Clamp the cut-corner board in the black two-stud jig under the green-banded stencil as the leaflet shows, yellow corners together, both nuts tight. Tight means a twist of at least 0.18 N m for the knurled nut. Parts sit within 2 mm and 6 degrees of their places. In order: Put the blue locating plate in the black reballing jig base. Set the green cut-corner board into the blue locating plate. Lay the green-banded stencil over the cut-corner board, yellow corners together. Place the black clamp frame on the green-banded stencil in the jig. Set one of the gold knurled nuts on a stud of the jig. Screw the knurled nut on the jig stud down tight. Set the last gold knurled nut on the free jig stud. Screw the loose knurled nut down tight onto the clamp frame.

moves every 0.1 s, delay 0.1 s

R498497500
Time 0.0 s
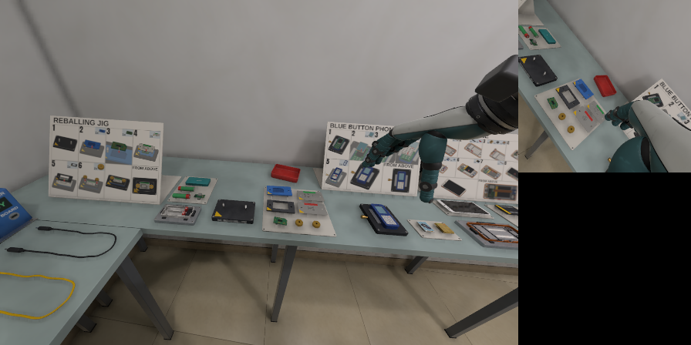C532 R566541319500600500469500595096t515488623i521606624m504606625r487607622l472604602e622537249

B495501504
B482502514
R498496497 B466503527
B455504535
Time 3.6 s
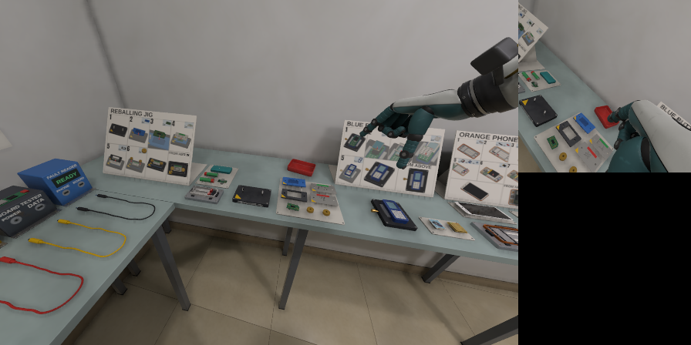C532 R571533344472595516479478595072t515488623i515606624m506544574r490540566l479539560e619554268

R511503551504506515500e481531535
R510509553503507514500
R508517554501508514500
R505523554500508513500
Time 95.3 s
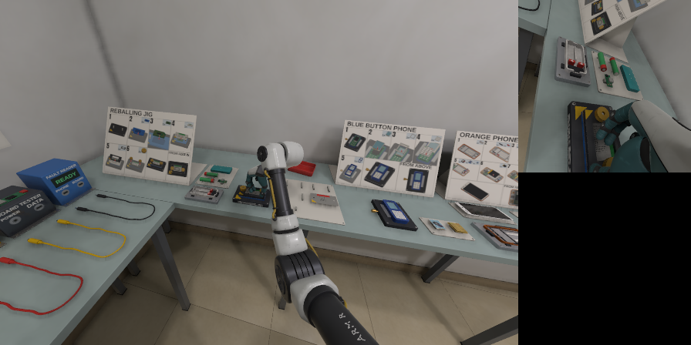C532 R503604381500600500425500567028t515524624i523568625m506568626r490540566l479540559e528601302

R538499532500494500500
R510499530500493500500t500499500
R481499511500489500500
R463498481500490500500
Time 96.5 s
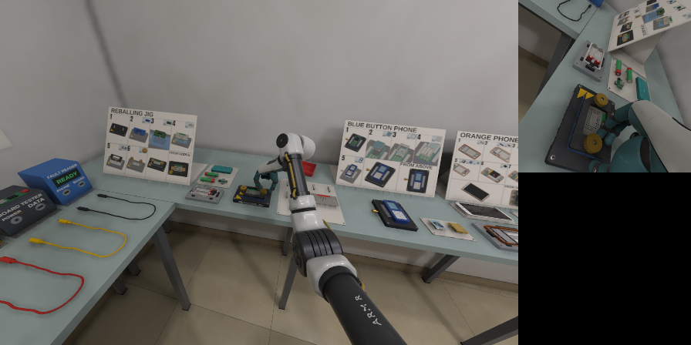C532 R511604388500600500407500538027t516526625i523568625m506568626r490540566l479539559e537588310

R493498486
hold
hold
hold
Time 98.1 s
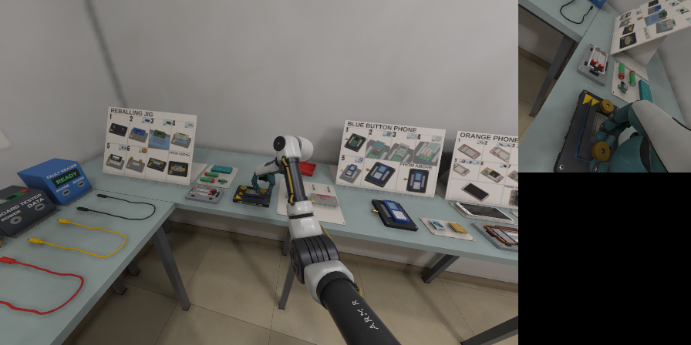C532 R509604384500600500408500538021t515528625i523564625m506564626r490540566l479539559e536593308

Rt500509498i500497499m500496498
Rt501520494i499493497m499491496r500500498l500500498
Rt503530490i498489496m499487495r500500497
Rt503531488i498488496m499485494l501500497
R499497499500503500500i498488496r500500497
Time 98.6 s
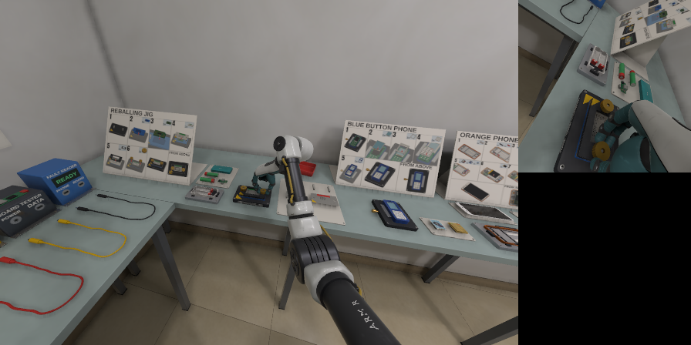C532 R509604384500600500408500538018t515530625i524562625m506563625r490540564l478540558e536593308

R499498499500515500500m500485493r500500497l501501498
R500498499500528500500l500500498
R500498499500536500500r500500497l500500498
R500498499500538500500
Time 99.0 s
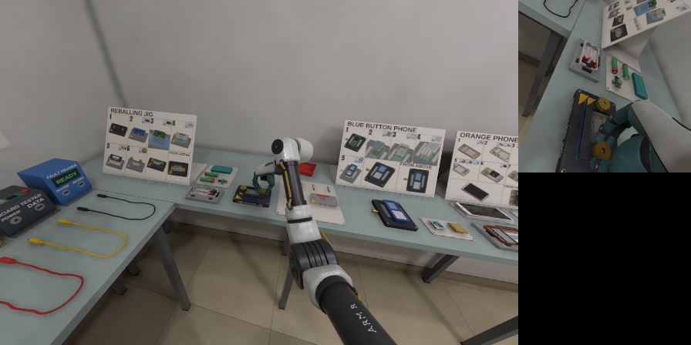C532 R509604384500600500419500559017t515531624i524561625m507564626r490540560l479540555e534599305

R500498499500537500500t502520493i498492497m499488495r500501497l500501498
R501498499501536499500l500501498
R501498499500533499500t504520493l500501498
R502498499500530499500t505523492i498491497m498485494r499501499
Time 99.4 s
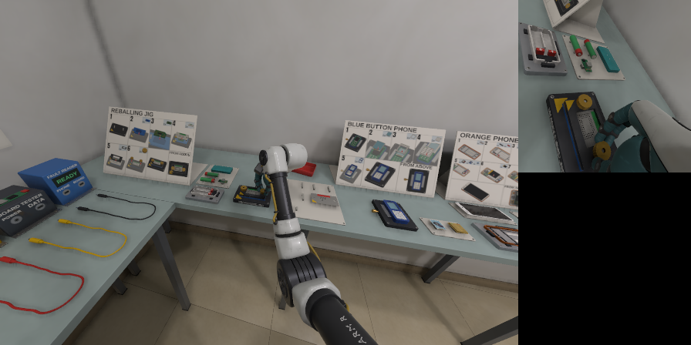C532 R509604384499600500457500590017t513531624i524561625m507565626r491541557l479541552e526603300

R502498499500528499500t506525491i498490497m498483493l500501499
R502498499500525499500t507528489i498488496m498482492r499501499
R502498499500516499500r500502499
Ri497486495
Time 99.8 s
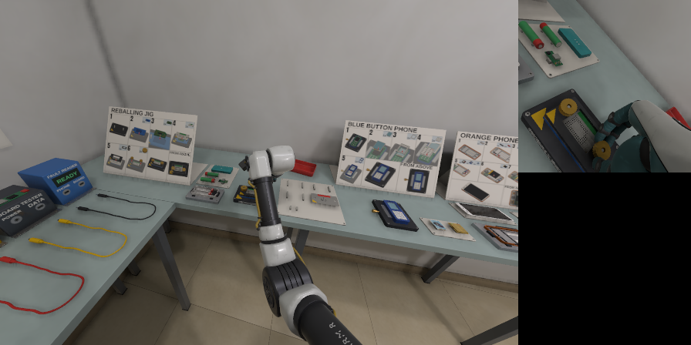C532 R509604384499600500487500599017t513531624i524562625m506564626r490542556l478542551e520604298

R501497498m500484493
hold
hold
R501497498500505499500
R501498498500512500500t509527490
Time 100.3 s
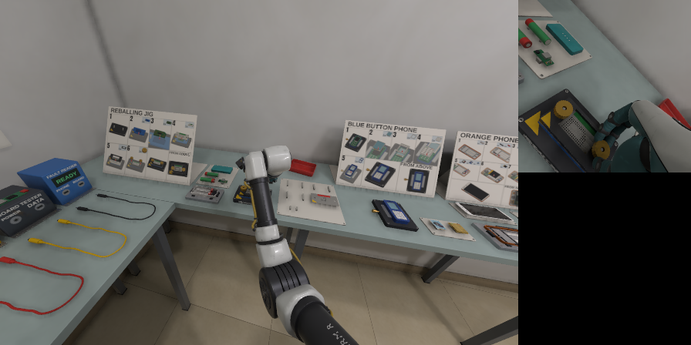C532 R509604384500600500493500600016t513532624i525562625m506564626r490543556l478542551e519604297

R501498498500518500500
R501498498500521500500
R500497498499521499500
R500498498499521499500
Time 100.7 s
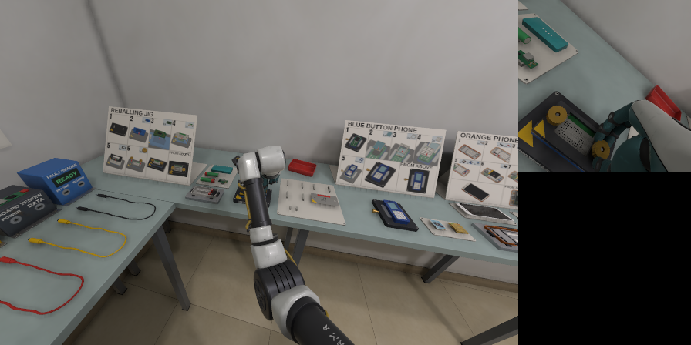C532 R509604384499600501513499599016t512532624i525562625m507564626r490543556l478542551e515603296

R501498498500516499500t510527489i497485494
R501498497500509499500
Rt512528489
hold
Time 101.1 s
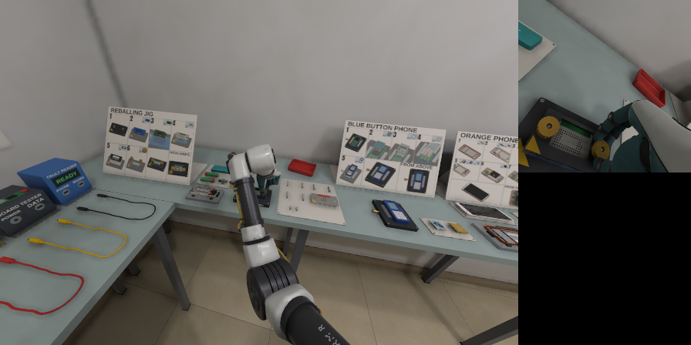C532 R509604384500600501533499594016t512532624i525561625m507564626r490543556l478542551e512601296

hold
R501498498500508500500
R500498498500514500500t513527489i495485494m499483492
R500497498499512500500
hold
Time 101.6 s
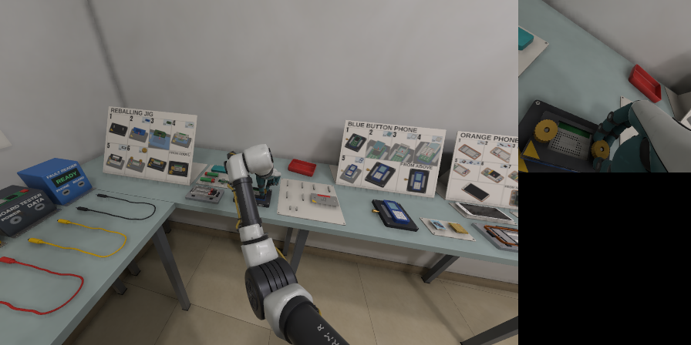C532 R509604384500600501542499591016t512532624i526562625m507564626r490543556l478542551e511600296

Rt514528489
R501498497500501500500
hold
hold
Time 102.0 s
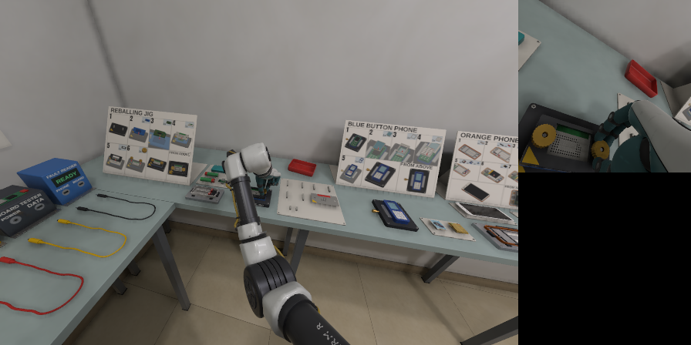C532 R509604384500600500545500589017t513531624i524562625m507564626r490543556l478542551e510599296

R499498499500500500500t514528488m498483492
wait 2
R500498498
Rt509518494i498490497m500490496
Rt501503500i500498500m500498500
Rt500498500i500502500m500502500
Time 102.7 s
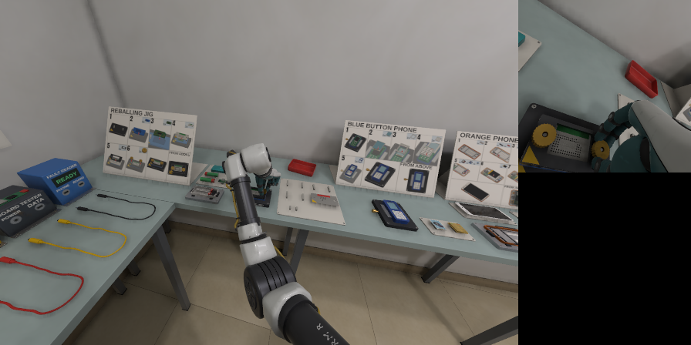C532 R509604384500600501545499589017t514531624i524562625m506564626r490543556l478542551e510600296

Rt500497500i500504500m500504500
Rt501493499i500507499m500507499r500499501l500499501
Rt502493499i499507499r500499502l500500503
Rt501496500i499503500m500502500r500498506l501498505
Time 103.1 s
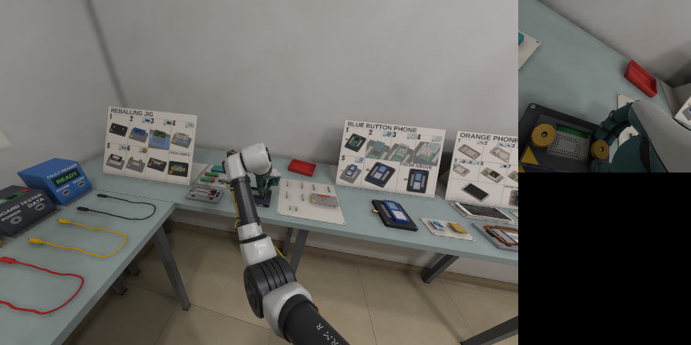C532 R509604384500600501545499589029t513525624i525568625m506570626r490542556l478541551e510600297

Rr500499504l500499503
R499495499t501501501r500499507l501498505
R499489498499501500500t501501500r500499505
R499484498r500499503
